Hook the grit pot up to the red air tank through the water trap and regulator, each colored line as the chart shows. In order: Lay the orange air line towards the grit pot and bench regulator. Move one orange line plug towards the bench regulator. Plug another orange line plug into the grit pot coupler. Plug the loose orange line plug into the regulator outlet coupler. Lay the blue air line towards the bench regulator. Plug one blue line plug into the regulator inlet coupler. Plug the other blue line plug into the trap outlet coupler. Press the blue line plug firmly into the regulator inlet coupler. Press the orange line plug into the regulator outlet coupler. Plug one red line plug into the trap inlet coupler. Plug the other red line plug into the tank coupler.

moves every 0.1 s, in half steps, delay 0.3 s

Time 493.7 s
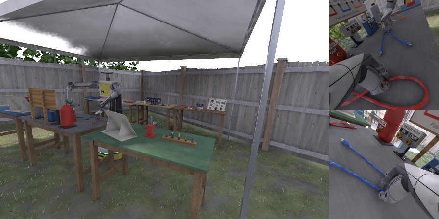C511 R150642772515599504514502401013t516534634i526564635m507563633r489544568e108523836 L254641756497598519596498527015t516465634i526434636m507433635r489454567e339530736

Rt500501500i500499500m499508502 Lr500501501
Rm500507503
R502498501 L501496503
R502482505 L501478498
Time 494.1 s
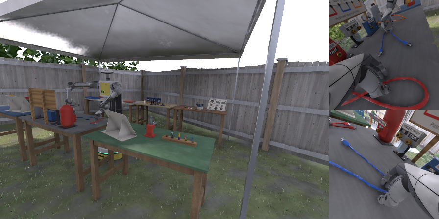C511 R150642772515599504513502401030t515527634i525574635m506574634r489544571e108523836 L254641756497598519596498527028t515471634i525427635m507427635r489456571e338530736

R504460506m500504503 L502458492500498500500
R515434496495502502500m500497500 L505436485500490500500
R532420480488504503500m500494499 L509424478500480500500
R547430458481508507500e491514522 L510436478500470500500
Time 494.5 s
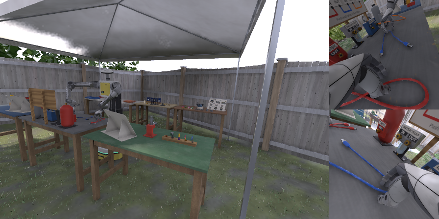C511 R150639772515599504514502401032t515528634i525573635m506580636r489544571e108521837 L254638755497598519596498527028t515471634i525427635m507427635r489457571e339528735

R559446437478510509500m500497499 L510456478500464500500
R567458426475512510500 L511470477500462500500
R570464425476512508500 L509474476499464502500
R580474436481512507500 L509476478499464502500
